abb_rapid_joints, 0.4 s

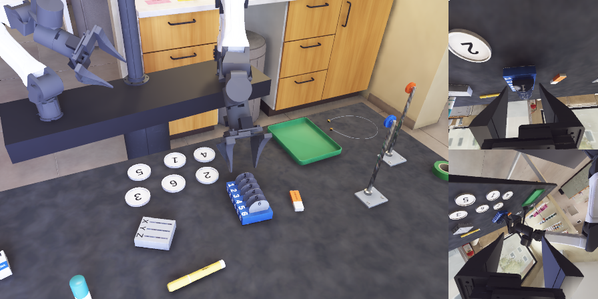R joints 28 -61 149 28 68 32, 212 -124 225, 56 72 -40, -42 67 61, 75. L joints 27 34 93 14 100 12, 532 82 63, 63 -13 -77, 20 98 0, 62. Camera 1120 -321 661, -68 40 -61, 49 87 3
T_ROB_R: MoveAbsJ [27.5,-61.2,149.3,27.5,67.7,31.5], vmax, fine, tool0;
T_ROB_R: g_MoveTo 75.0;
T_ROB_L: MoveAbsJ [27.0,34.1,92.7,14.4,99.6,12.0], vmax, fine, tool0;
T_ROB_L: g_MoveTo 62.0;

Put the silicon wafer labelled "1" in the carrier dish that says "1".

T_ROB_L: MoveAbsJ [26.4,39.7,88.1,13.3,99.4,11.2], vmax, fine, tool0;
